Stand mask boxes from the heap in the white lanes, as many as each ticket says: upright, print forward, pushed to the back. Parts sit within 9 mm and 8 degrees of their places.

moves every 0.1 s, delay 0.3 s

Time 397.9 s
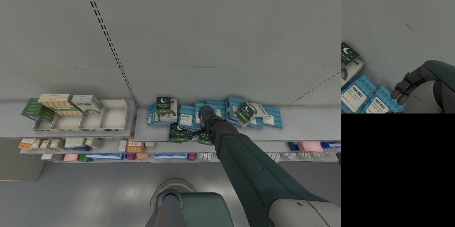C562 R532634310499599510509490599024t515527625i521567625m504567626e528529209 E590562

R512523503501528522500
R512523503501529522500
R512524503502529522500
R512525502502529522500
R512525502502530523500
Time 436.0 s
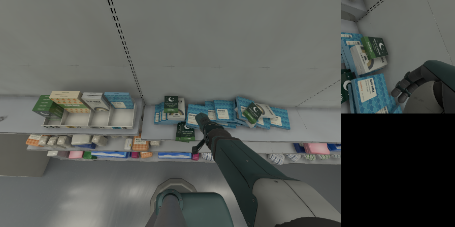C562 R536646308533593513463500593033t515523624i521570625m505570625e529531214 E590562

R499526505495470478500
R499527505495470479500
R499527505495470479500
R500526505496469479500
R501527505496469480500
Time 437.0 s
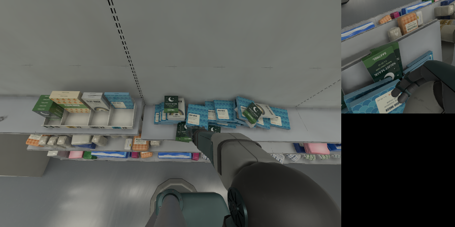C562 R537675317555555562427568504033t515523624i521570625m505570625e527547244 E590562

R503526506495468482500
R504526506495469484500
R504525507496472485500
R504524510497478489500
R504522511497484492500
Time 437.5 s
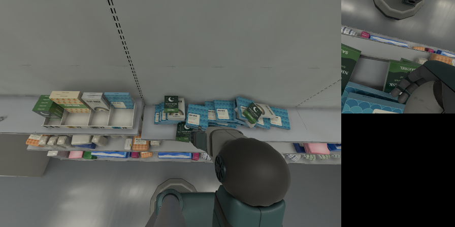C562 R537690321529548583464586463033t515523624i521570625m505570625e529558255 E590562

R502514507
R501504502500498499500
hold
hold
R500500500
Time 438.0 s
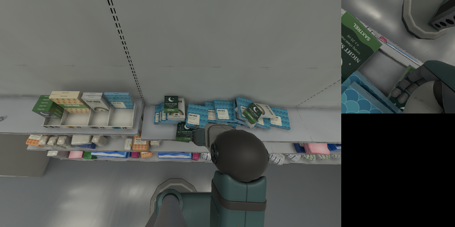C562 R538699325513548586485587453033t515523624i521570625m505570625e530566260 E590562

hold
hold
R499499500
hold
R500500500
hold
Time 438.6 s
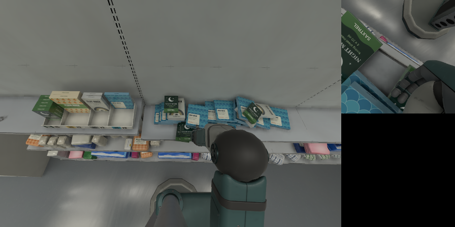C562 R538699325513548587485587454033t515523624i521570625m505570625e530566261 E590562

hold
R502499510
R504499520
R505500523
R504499520500501500500
R502499511
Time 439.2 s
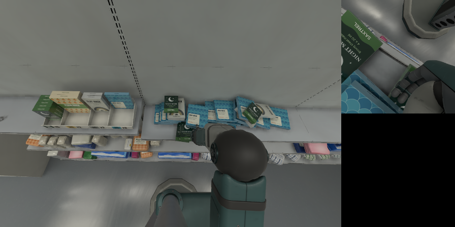C562 R538699327514548587485587454033t515523624i521570625m505570625e530567261 E590562

hold
Rt500500501m499501501
Rm499502501
Rt500504500i500496500m500496500
Rt500506500m500495500
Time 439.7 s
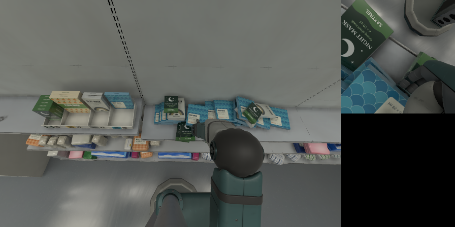C562 R540698335514548586485587454032t515523624i521570625m504570625e531570263 E590562

Ri500496500m500498500
Rt500504500i500495500m500502500
Rt500504500
Rt500504500i500498500
Rt499500500m501500500
Rt500508497i499493498m500496499
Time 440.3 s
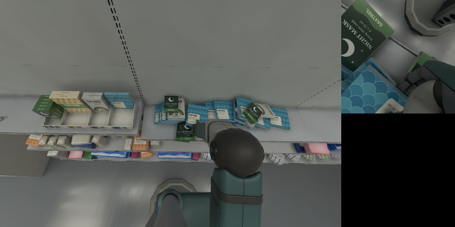C562 R540699335514548586485587454023t515528624i521565625m504567625e531570262 E590562

Rt502518494i499487496m500493498
Rt503525491i499483494m500492498
R501497499t503523491m500494498
R500484496t503523491i499483494m500493498
R500468492
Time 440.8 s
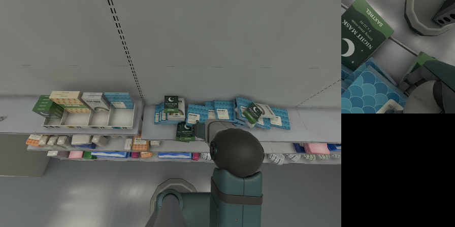C562 R540698335514548587485587454016t515532624i521562625m504565625e531570263 E590562

R500452487
R499444485500502501500m500493497
R498443485499511505500
R497446486497520510500
R497457490496528513500m500496498
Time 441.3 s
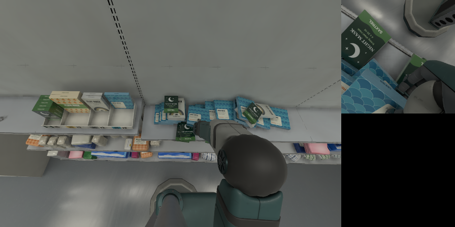C562 R540683331515548586485587454013t515534623i520561625m504563624e531559255 E590562

R497468494495534514500
R497476496495536514500
R497479498495536513500
R497483498495536512500
R497486498495536511500
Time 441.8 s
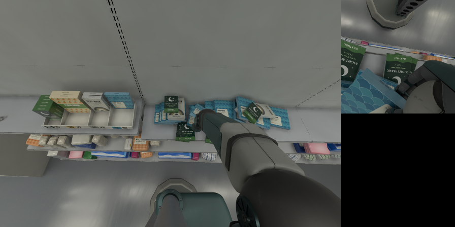C562 R540660325541559569448577464013t515534623i520561625m504563624e529543239 E590562

R498488499495536510500
R499489500496537509500
R500490499496537509500
R501490499495538508500
R501491499495537507500
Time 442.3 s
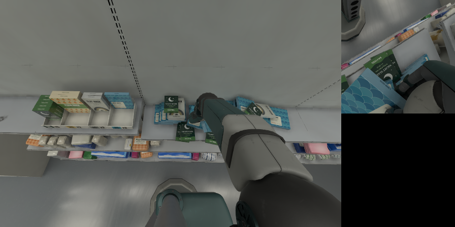C562 R539652322561577522421560509013t515534623i520561625m504563624e528543238 E590562

R501491499495537506500
R502491499496538506500
R502491498496538505500
R502492497495538504500
R503493496495538504500
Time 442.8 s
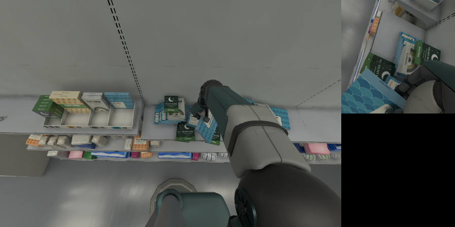C562 R539647319548584474437553557013t515534623i520561625m504563624e530545241 E590562

R503495496495538503500
R503495495495537502500
R503495494496536502500
R502496494496532501500
R501498496497519500500
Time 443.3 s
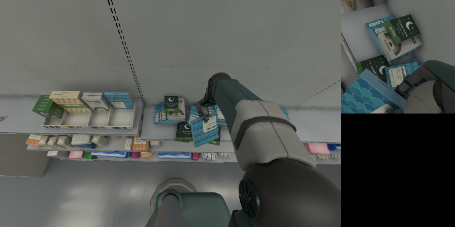C562 R539644317516583446480556580013t515534623i520561625m504563624e532546243 E590562

hold
R500500500500501500500
R500499500
hold
hold
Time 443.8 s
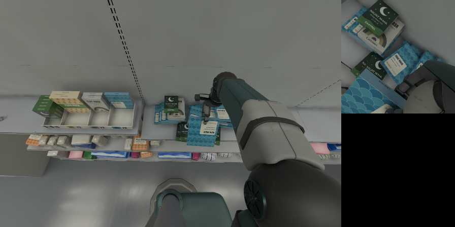C562 R538643315493580440509560579013t515534623i520561625m504563624e533546242 E590562

hold
hold
R500499499
hold
hold
Rt502522492m501496499
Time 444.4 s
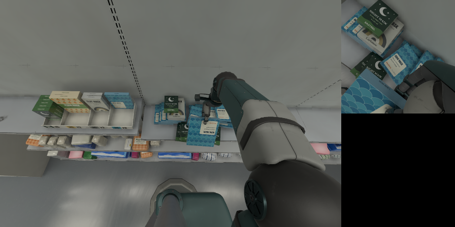C562 R538643315493580441509560580013t515534623i520561625m504563624e533546242 E590562

hold
B499500500
B496500500
B491500500
B487500500
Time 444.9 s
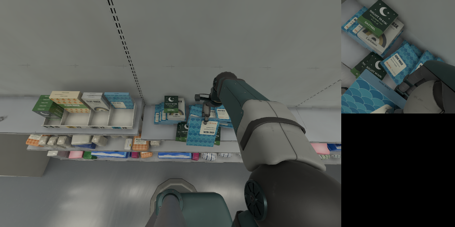C562 R538643314493580441509560580013t514534624i520561625m504563624e533546242 E590562

B482500499
B477500499
B473500499
B469500499
B465500499
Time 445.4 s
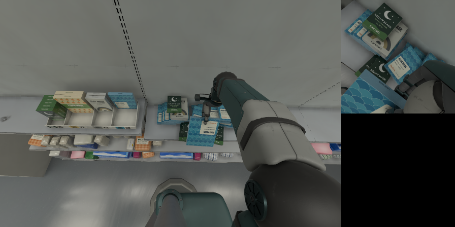C562 R538643314493580441509560580013t514534624i520561625m504563624e534546242 E590562

B461500499
B457500499
B453500499
B450500499
B446500498
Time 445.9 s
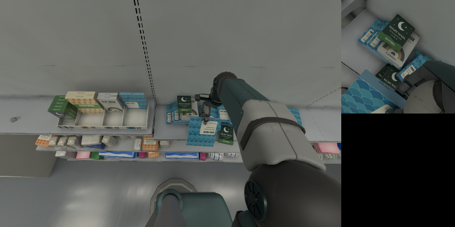C562 R538643314493580441509560580013t514534624i520561625m504563624e533546242 E590562

B443500498
B440500498
B438500499
B435500499
B433500498
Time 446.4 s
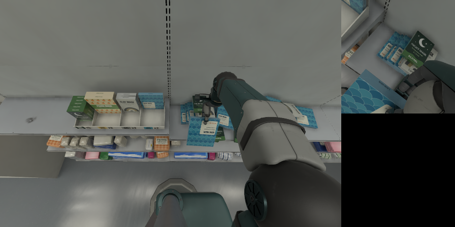C562 R538643314493580441509560580013t514534624i520561625m504563624e536546242 E590562

B431500498
B429500498
B428500498
B426500498
B426500498
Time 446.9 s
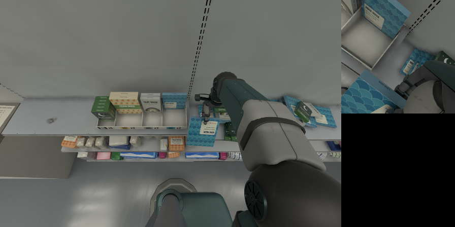C562 R538643314493580441509560580013t514534624i520561625m504563624e537546242 E590562

B425500498
B425500498
B425500498
B426500498
B425500498
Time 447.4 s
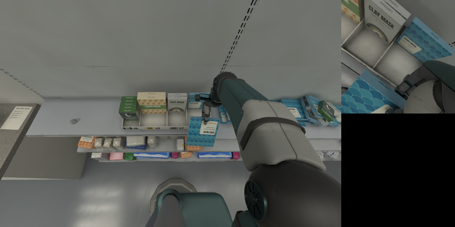C562 R538643314493580441509560580013t514534624i520561625m504563624e533546242 E590562

B426500498
B428500498
B429500498
Rt504521492i500484494 B430500498
B432501498
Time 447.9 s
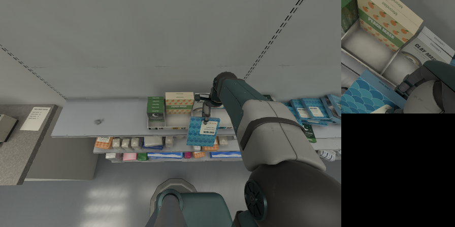C562 R539643314493580441509560580013t514534624i520561625m504563624e538546242 E590562

B435501498
B437500500
B440500501
B442500499
B445500499
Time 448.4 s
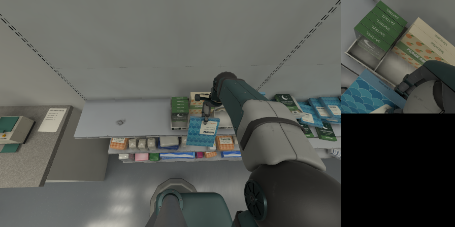C562 R538643314493580441509560580013t515534624i521561625m505563624e533546242 E590562

B449500499
B452500499
B456500499
B460500499
B464500499
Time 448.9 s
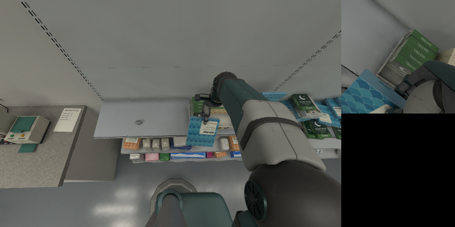C562 R538643314493580441509560580013t515534624i521561625m505563624e536546242 E590562

B468500499
B472500499
B476500499
B481500499
B485500500
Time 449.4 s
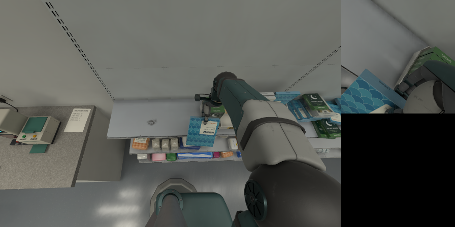C562 R538643314493580441509560580013t515534624i521561625m505563624e534546242 E590562

B490500500
B494500500
hold
hold
hold
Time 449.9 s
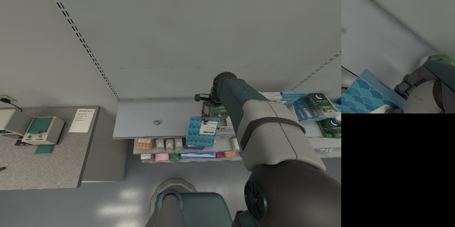C562 R539643314493580441509560580013t515534624i521561625m505563624e534546242 E590562

R491510505499498500500t503520492i499486494m499496498
R481521512497495500500t503518494i500487496m499497499
R473531518496493500500t503516494i500488496
R469536521495492500500t503515495i500489496m500498500
R469540521496492500500t502514495
